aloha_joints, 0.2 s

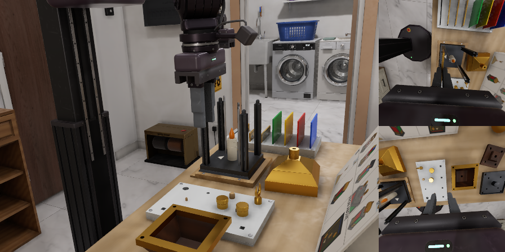R joints 88 48 -111 91 -67 -2 -46, 492 -266 207, 0 0 -100, 0 -100 0, 28. L joints 89 20 -108 109 -73 -7 87, 375 38 234, 0 1 -100, 100 -1 0, 3. Torso joints 943. Base. Camera 758 -798 376, -47 83 -29, 88 47 -6
[1.552, 0.351, -1.888, 1.896, -1.272, -0.120, 1.522, 0.03, 1.540, 0.834, -1.945, 1.594, -1.170, -0.035, -0.810, 0.25, 0.943, 0.000, 0.000, 0.000]

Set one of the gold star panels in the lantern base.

[1.524, 0.292, -1.890, 1.834, -1.260, -0.132, 1.520, 0.00, 1.540, 0.832, -1.945, 1.594, -1.170, -0.035, -0.808, 0.25, 0.943, 0.000, 0.000, 0.000]
